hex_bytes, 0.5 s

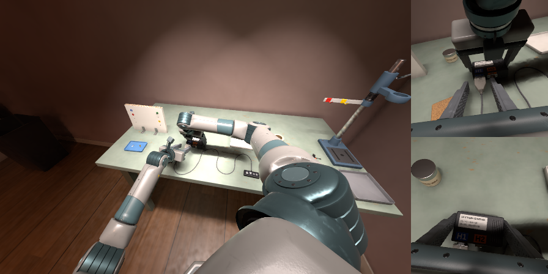R -57 603 663, 16 89 42, 94 0 -35, 109. L -124 579 584, 30 50 81, 94 0 -35, 53. Camera 625, 0 65 76, 100 0 0

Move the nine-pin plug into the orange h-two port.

8008008008008008004207A78049698008008009C2
